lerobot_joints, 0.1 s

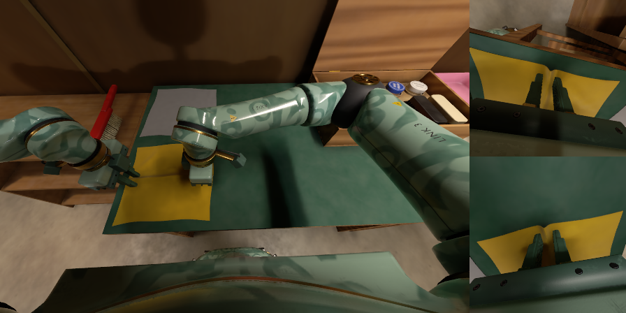R joints 95 4 -94 107 -134 100 -17, 385 75 774, -1 10 -99, -100 0 1, 19. L joints 121 72 -124 135 -121 80 -52, 387 281 774, -1 -10 -100, 100 -1 -1, 19. Torso joints 183. Base. Head -3 60. Camera 206 -3 1197, 50 -2 -87, -5 -100 0
{"right_j1.pos": 94.6, "right_j2.pos": 3.7, "right_j3.pos": -94.2, "right_j4.pos": 106.6, "right_j5.pos": -134.0, "right_j6.pos": 99.6, "right_j7.pos": -17.0, "right_grip.pos": 17, "left_j1.pos": 120.6, "left_j2.pos": 72.4, "left_j3.pos": -124.0, "left_j4.pos": 134.6, "left_j5.pos": -121.1, "left_j6.pos": 80.2, "left_j7.pos": -51.6, "left_grip.pos": 17, "t1.pos": 183.1, "forward.pos": 0.0, "left.pos": 0.0, "turn_left.pos": 0.0, "pan.pos": -2.7, "tilt.pos": 60.1}

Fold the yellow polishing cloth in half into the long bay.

{"right_j1.pos": 94.0, "right_j2.pos": 3.7, "right_j3.pos": -94.4, "right_j4.pos": 107.2, "right_j5.pos": -134.1, "right_j6.pos": 99.5, "right_j7.pos": -16.4, "right_grip.pos": 12, "left_j1.pos": 120.4, "left_j2.pos": 72.6, "left_j3.pos": -124.3, "left_j4.pos": 135.2, "left_j5.pos": -121.5, "left_j6.pos": 80.5, "left_j7.pos": -51.3, "left_grip.pos": 13, "t1.pos": 182.8, "forward.pos": -0.1, "left.pos": 0.3, "turn_left.pos": 0.0, "pan.pos": -2.7, "tilt.pos": 60.0}
